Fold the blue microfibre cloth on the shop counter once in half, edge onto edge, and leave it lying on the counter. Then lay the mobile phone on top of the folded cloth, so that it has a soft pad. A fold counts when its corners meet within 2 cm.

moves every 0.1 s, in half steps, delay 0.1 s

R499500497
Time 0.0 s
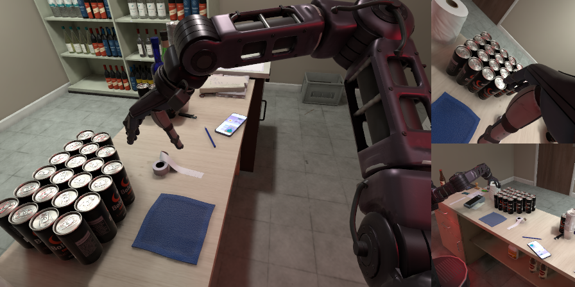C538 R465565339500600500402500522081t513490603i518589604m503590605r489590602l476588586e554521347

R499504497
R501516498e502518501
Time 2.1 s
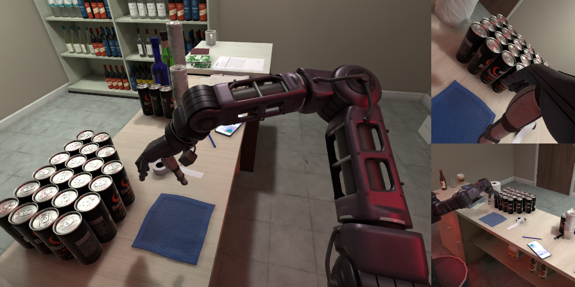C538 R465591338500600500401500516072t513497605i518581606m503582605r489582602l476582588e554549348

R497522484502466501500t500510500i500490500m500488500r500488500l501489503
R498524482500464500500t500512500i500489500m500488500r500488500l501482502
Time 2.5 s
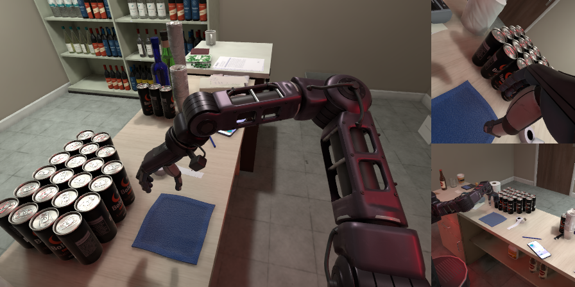C538 R465596335500600500400500492044t513511605i518567606m503567605r490567602l477566592e554555351

R498522482500462500500t500503500i500494500m500495500r500495500l500497500
R498524482500462500500t500503500i500496500m500496500r500496500
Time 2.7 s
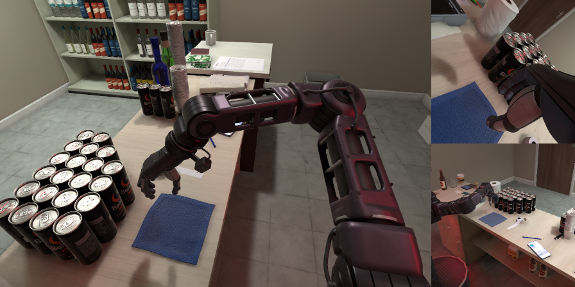C538 R465598334500600501402500482034t513516605i518563606m503563605r490563602l477563592e553556352

R498524482500462500500t500503499i500497499m500498499l500498500
R498524482500462500500t501512497i500493498m500497499
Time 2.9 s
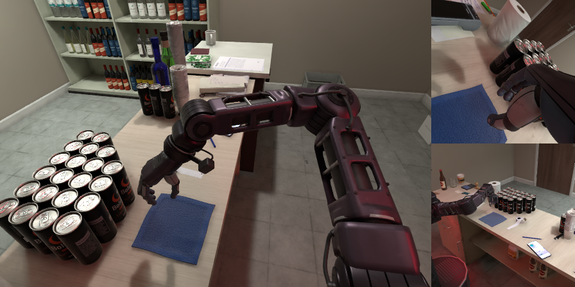C538 R465600333500600500405500468030t513517605i518560606m503560605r490561602l477562592e552558353

R500524483500464500500t500501500i500500499m500499500
R500524483500464500500i500502501
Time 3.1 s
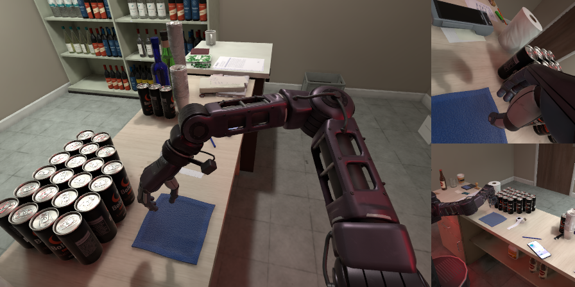C538 R465604330500600500412500452020t513524603i518555604m503558605r490559602l477561592e549560353

R498522482500464500500
R498522482500462500500
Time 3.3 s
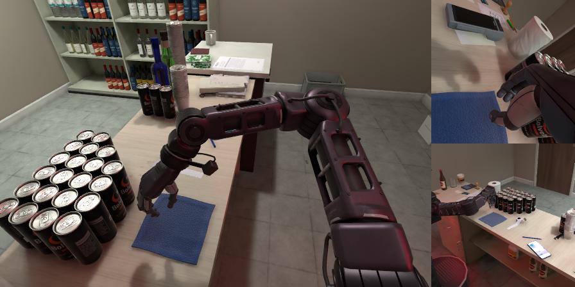C538 R465606329500600500417500444024t513522604i518558605m503558605r490559602l477561592e548561354

R500524483500462500500
R500524483500464500500
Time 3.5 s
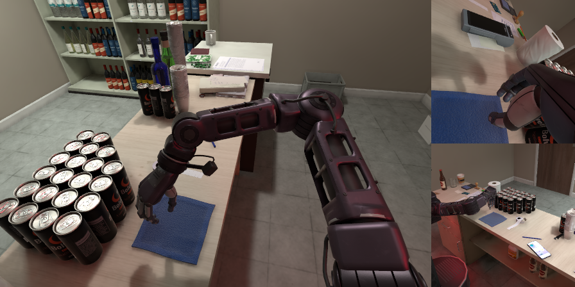C538 R465609327500600500428500430026t512520604i518559606m503558605r490559602l477561592e544561354

R498524482500464500500
R498522480500462500500
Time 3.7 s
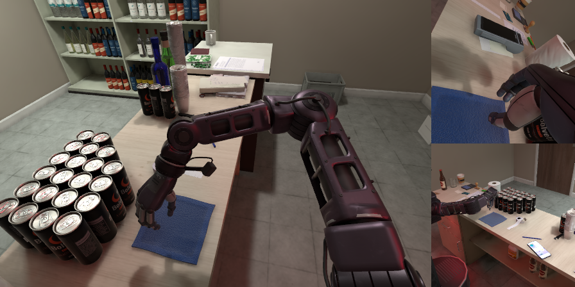C538 R465611326500600500435500424026t512520604i518559606m503558605r490559602l477561592e543562354

R498522482500462500500
R500524483500464500500
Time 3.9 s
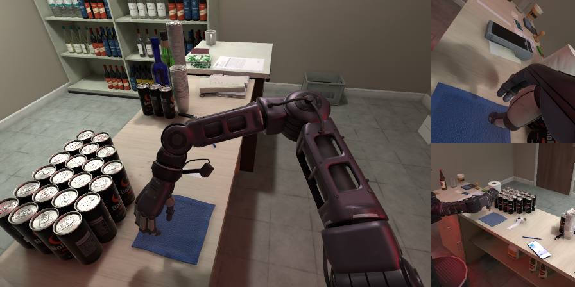C538 R464613324500600500446500416026t512520604i518559606m503558605r490559602l477561592e539562353

R499522485500466500500
R498518487500470500500
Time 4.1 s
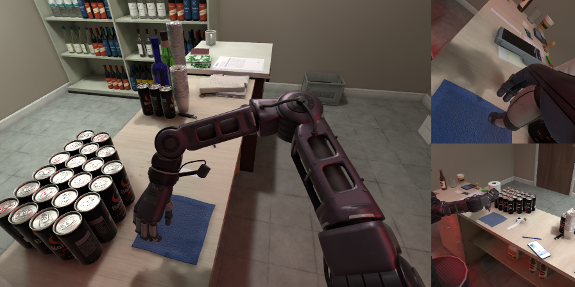C538 R464616322500600500461500408026t512520604i518559606m503558605r490559602l477561592e534562353

R500514487501478498500
R501508492500486500500
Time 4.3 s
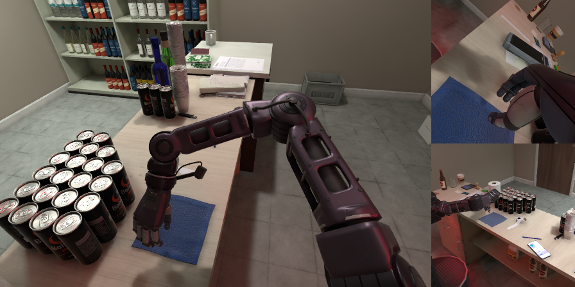C538 R464618321500600500469500405026t512520604i518559606m503558605r490559602l477561592e533562352

hold
R501500498
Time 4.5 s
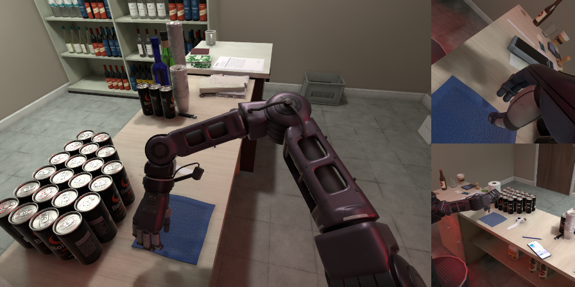C538 R464619320500600500475500403026t512520604i518559606m503558605r490559602l477561592e531562352

hold
hold
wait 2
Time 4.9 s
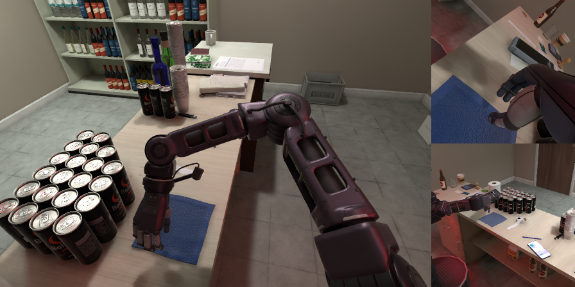C538 R464619320500600500475500403026t512520604i518559606m503558605r490559602l477561592e531562352

hold
R501498496
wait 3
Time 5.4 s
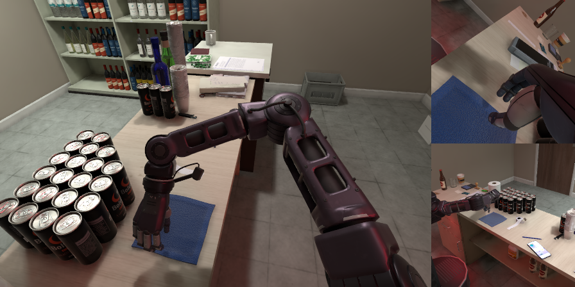C538 R464619320500600500475500403026t512520604i518559606m503558605r490559602l477561592e531562352

R500514500
R500528500
R500540500
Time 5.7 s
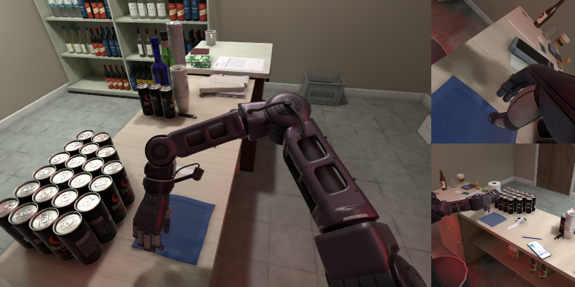C538 R464621320500600500475500403026t512520604i518559606m503558605r490559602l477561592e531563352

R503544499
R503538499
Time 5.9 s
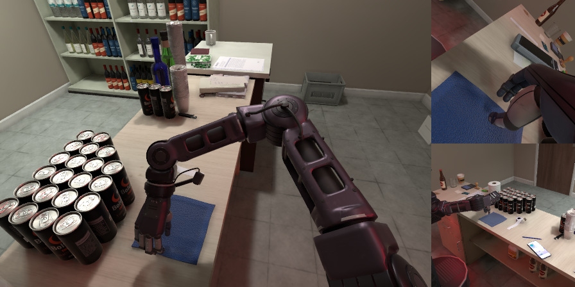C538 R464625320500600500475500403026t512520604i518559606m503558605r490559602l477561592e530565352

R501526498
R501514498
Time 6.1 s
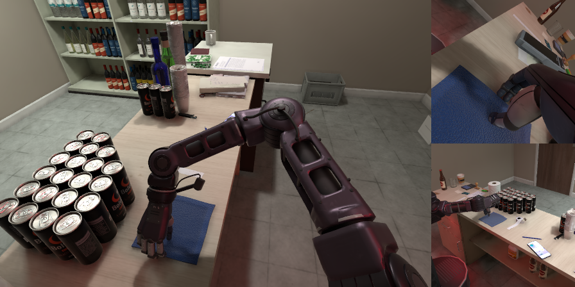C538 R464629320500600500475500403026t512520604i518559606m503558605r490559602l477561592e529566353

Rm500501500
Ri500501500
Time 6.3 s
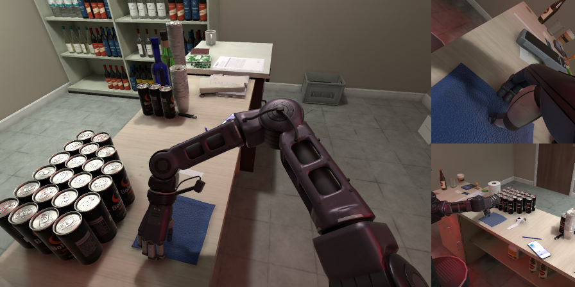C538 R464629320500600500475500403026t512519604i518558605m503558605r490559602l477561592e529566353

hold
Rt500505500i500495500m500496501r500495500l500495500
hold
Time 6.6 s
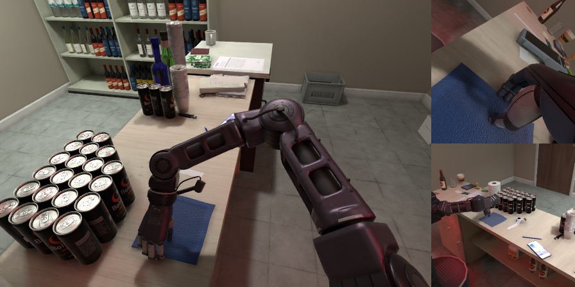C538 R464629320500600500475500403026t512520604i518558605m503558605r490559602l477561592e529566353

Ri500495500m500496500r500494500l500495500
Rt501505500i500494500m500495500r500494500l500495500
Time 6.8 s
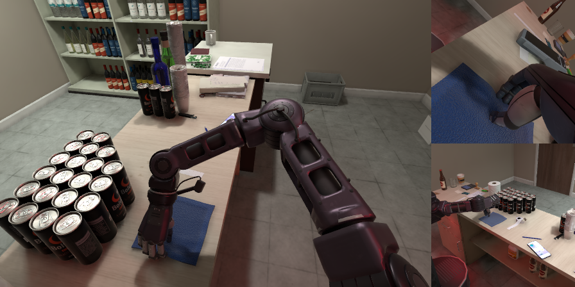C538 R464629320500600500475500403019t512523604i518554605m503554605r490554602l477556592e529566353

Ri500495500m500495500r500494500l500495500
Rt501505500i500495500l500495500
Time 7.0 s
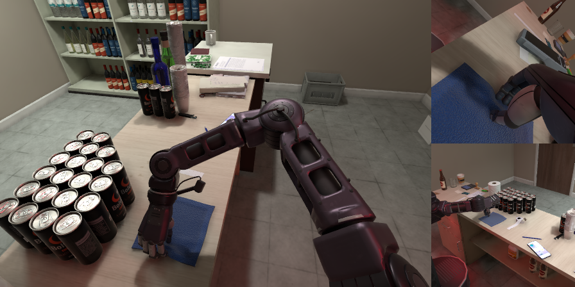C538 R464629320500600500475500403015t512524605i518551606m503552605r490551603l477554592e529566353

Rt500505500m500497500
Rt500505500
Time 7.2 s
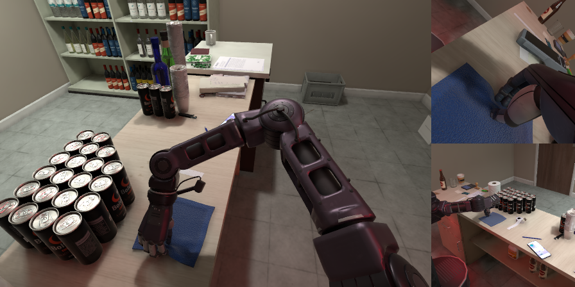C538 R464629320500600500475500403009t512527605i517548605m503549605r490549602l477550592e529566353

Rt501506498i500496499r500494500l500494500
Rt502517493i499490496m500496498r500493500l500493500
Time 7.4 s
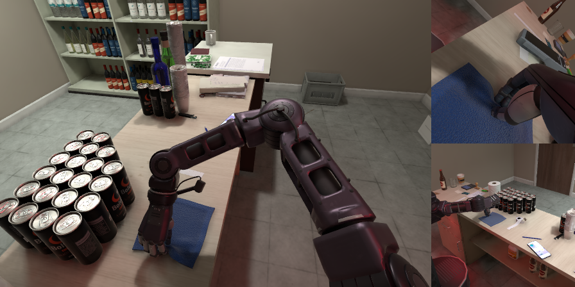C538 R464629320500600500475500403006t512529605i517548605m503548605r490548602l477550592e529566353

R500504500t503525489i499485494m500493497
R501492503t503520491i499488495m500495498
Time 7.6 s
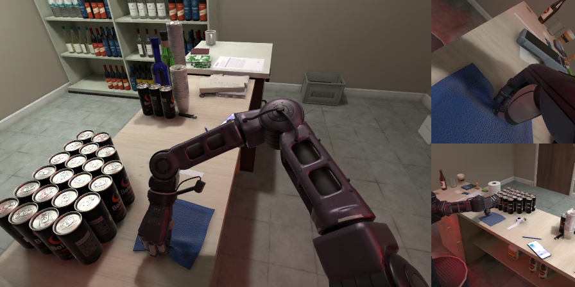C538 R464629320500600500475500403000t512533603i517546605m503546604r489542603l476544592e529566353

R500480506t503518492
R502464507t502516493i500489496l500499500
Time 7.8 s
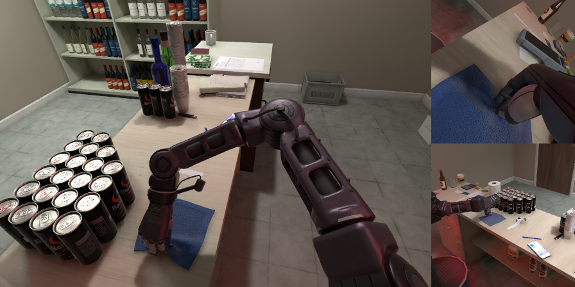C538 R464628321500600500475500403000t512533603i516546605m503545604r490542602l477543592e530566353

R503456510t502512496i501491497m500498500r500499500
R506456515t502509497i501492498
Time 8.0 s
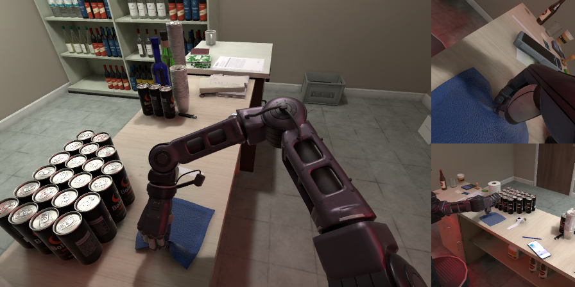C538 R464624322500600500475500403000t512533603i517546605m503545604r490542602l477543592e531565353

R507460522t501506498i500494498m500499500r500499500l500499500
R510466531t501505499r500499500
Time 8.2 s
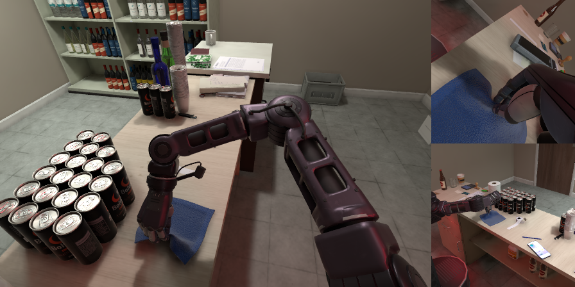C538 R465619325500600500475500403000t513532604i518545606m503545604r490541603l476542592e533563353

R512472538t500504499i500496499
R510480533t500503499
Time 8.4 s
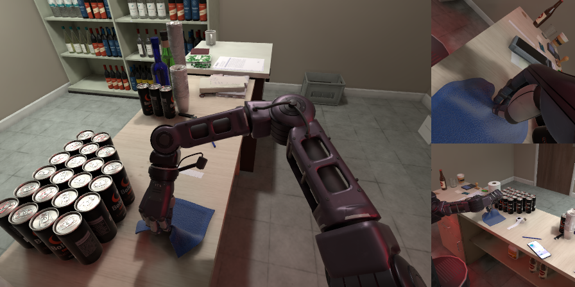C538 R466616328500600499475499403001t512532604i517545605m503545605r489540603l476542592e534563353

R506484525t500502499i500497499
R504492512t500501499m500500501r500499500l500499500
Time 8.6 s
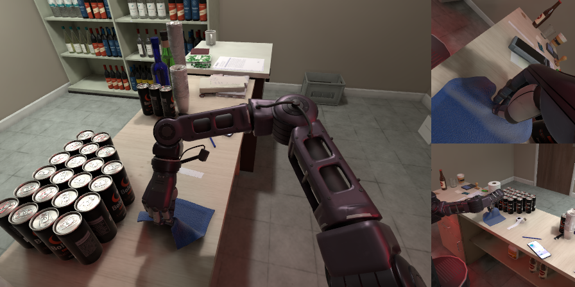C538 R467614332500600499475499403001t512531604i518545606m503545604r489540603l476542592e535564353

Rt500501500
R501500498
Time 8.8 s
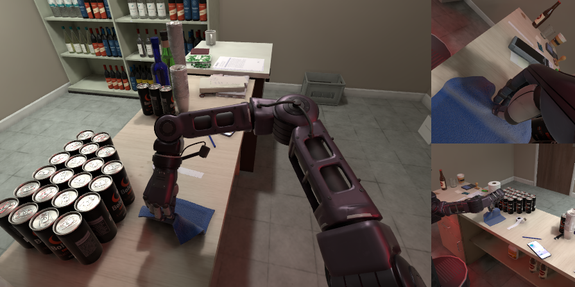C538 R467614332500600500475499403002t512531604i518545605m503546605r489540603l476541592e536564353

hold
hold
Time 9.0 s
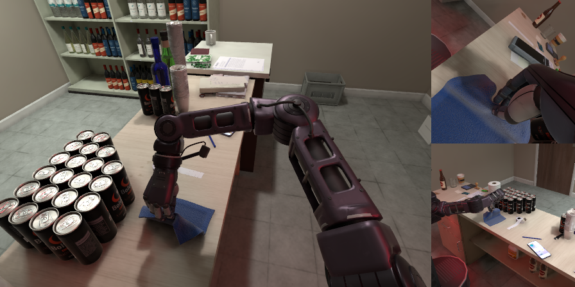C538 R467614332500600500475500403002t512530604i518545605m503546606r489539603l476541592e536564353

hold
hold
